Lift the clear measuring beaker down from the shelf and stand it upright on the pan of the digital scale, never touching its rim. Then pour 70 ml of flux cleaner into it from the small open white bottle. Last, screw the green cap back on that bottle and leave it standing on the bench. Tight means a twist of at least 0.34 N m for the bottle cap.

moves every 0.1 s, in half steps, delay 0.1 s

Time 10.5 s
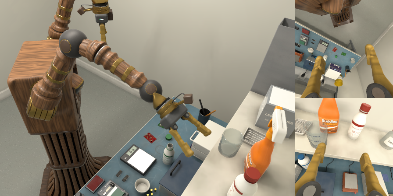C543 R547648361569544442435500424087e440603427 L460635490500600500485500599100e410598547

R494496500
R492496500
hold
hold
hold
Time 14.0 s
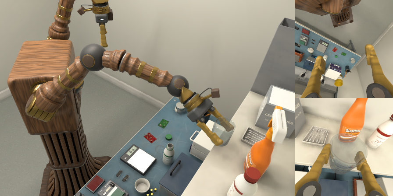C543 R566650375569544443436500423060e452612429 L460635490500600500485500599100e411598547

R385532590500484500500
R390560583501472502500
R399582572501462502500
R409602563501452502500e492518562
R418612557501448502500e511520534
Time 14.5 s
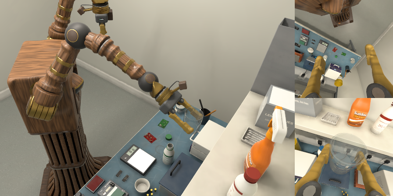C543 R546661391578544456451500413060e438607450 L460635490500600500485500599100e411598547

R423614552501446502500e524512496
R426614549501446502500e533502460
R428612548500444500500e547506444
R428612548500444500500e561516440
R427614551500444500500e575530441
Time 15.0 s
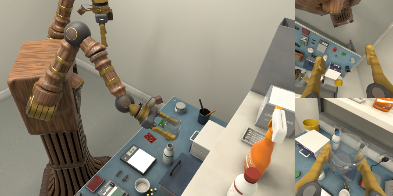C543 R533683401589544486484499401060e439607447 L460635490500600500485500599100e411597547

R426616549500444500500
R424616549502444499500e599560445
R425616547502444501500e606574447
R427620546502446501500e610590446
R431622543501450502500e607602445
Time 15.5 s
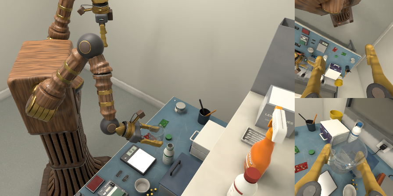C543 R521703409588544515517500401060e450612439 L460635490500600500485500599100e410598547

R437624537500456500500e606622464
R446624531500462500500e601648500
R455622524500470500500e591660521
R464622520500476500500
R473618515500484500500
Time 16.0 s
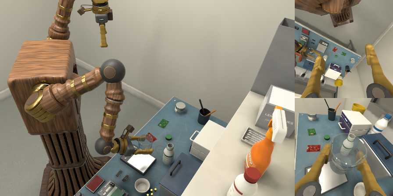C543 R510729417580545539544500410060e472640433 L460635490500600500485500599100e410598547

R480612510500490500500
R486594504500494500500
R492572500
R494544500
hold
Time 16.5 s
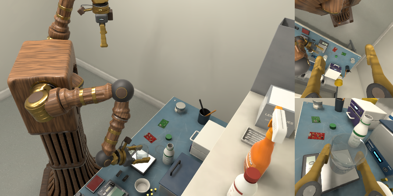C543 R508746418579544543548500412060e478658431 L460635490500600500485500599100e410597547

R496508499
hold
hold
hold
hold
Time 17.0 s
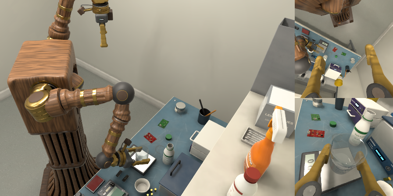C543 R508747418579545543548500412060e479659431 L460635490500600500485500599100e410597547

R495502503
R495504505
R495508505
R495508505e500516516
R497508503e500520523
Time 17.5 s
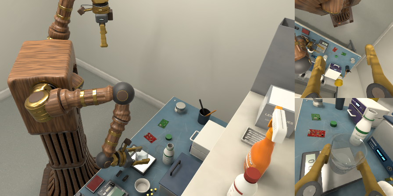C543 R508749418579545543548500412060e479660431 L460635490500600500485500599100e410597547

R496508501e499524529
R496508501
R496508499
R498506499
R496508499
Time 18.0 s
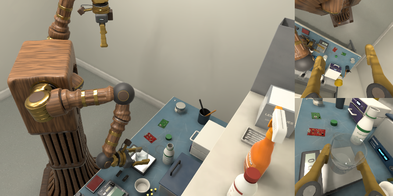C543 R508750419579544543548500412060e479664434 L460635490500600500485500599100e410597547

R498498501 L496502501
R496498499
hold
R496496499
hold
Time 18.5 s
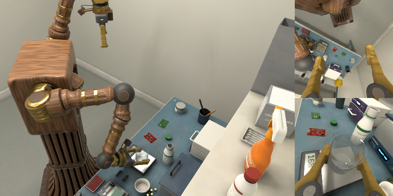C543 R508750419579545543548500412060e479663434 L460636490500600500485500599100e410598548

L496498499
R496500499500500500531
hold
R496500499
hold
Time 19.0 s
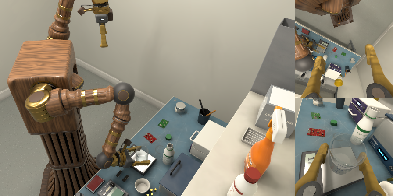C543 R508750419579545543548500412091e479663434 L460635490500600500485500599100e410598547

hold
hold
hold
hold
hold
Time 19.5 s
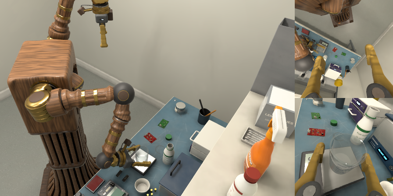C543 R508750419579545543548500412091e479663434 L460635490500600500485500599100e410598547

R498500499
hold
hold
hold
R496482499 L498514494497492503500
